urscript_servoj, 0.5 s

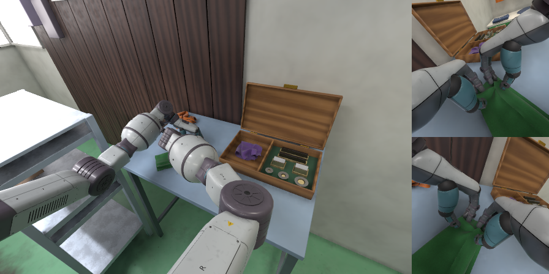R joints 97 6 -92 73 33 -78 108, 863 168 874, 16 18 -97, 88 -47 6, 20, tips 22 38 154, 30 78 155, 6 80 154. L joints 77 16 -11 47 60 -87 -53, 908 217 873, -15 -18 -97, -55 83 -7, 21, tips 22 -36 153, 30 -76 155, 6 -79 154. Torso joints 475. Base. Camera 289 -304 1554, 65 45 -61, 52 -85 -8
servoj([1.6996, 0.1077, -1.5978, 1.2742, 0.5710, -1.3537, 1.8826]) # right
rq_move(211) # right
set_thumb([0.022, 0.038, 0.154]) # right
set_index([0.030, 0.078, 0.155]) # right
set_middle([0.006, 0.080, 0.154]) # right
servoj([1.3521, 0.2720, -0.1984, 0.8139, 1.0427, -1.5145, -0.9271]) # left
rq_move(211) # left
set_thumb([0.022, -0.036, 0.153]) # left
set_index([0.030, -0.076, 0.155]) # left
set_middle([0.006, -0.079, 0.154]) # left
set_torso([0.475])
set_base([0.000, 0.000, 0.0000])

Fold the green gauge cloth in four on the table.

servoj([1.6964, 0.1061, -1.5972, 1.2675, 0.5745, -1.3492, 1.8808]) # right
rq_move(244) # right
set_thumb([0.022, 0.049, 0.153]) # right
set_index([0.030, 0.066, 0.154]) # right
servoj([1.3551, 0.2704, -0.1981, 0.7995, 1.0423, -1.5096, -0.9340]) # left
rq_move(242) # left
set_thumb([0.022, -0.045, 0.153]) # left
set_index([0.030, -0.065, 0.155]) # left
set_middle([0.005, -0.077, 0.155]) # left
set_base([0.000, 0.000, 0.0003])
